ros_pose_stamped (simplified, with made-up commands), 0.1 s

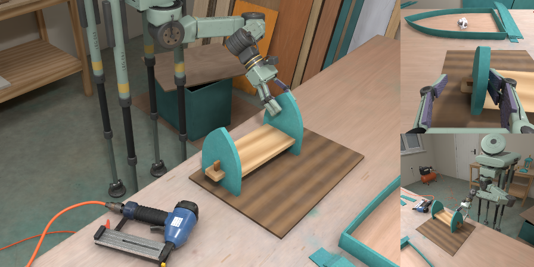R 743 94 147, 79 11 -61, 13 -99 0, 81. Base. Camera 1493 -825 884, -64 49 -59, 62 79 0
pose: {position: {x: 0.7434, y: 0.0942, z: 0.1473}, orientation: {x: -0.895, y: -0.060, z: -0.441, w: 0.029}}
gripper: {position: 0.0812}
base: {forward: 0.0000, left: 0.0000, turn_left: 0.000}

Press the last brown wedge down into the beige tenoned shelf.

pose: {position: {x: 0.7300, y: 0.0945, z: 0.1852}, orientation: {x: -0.903, y: -0.059, z: -0.424, w: 0.027}}
gripper: {position: 0.0889}
base: {forward: -0.0001, left: 0.0001, turn_left: 0.000}
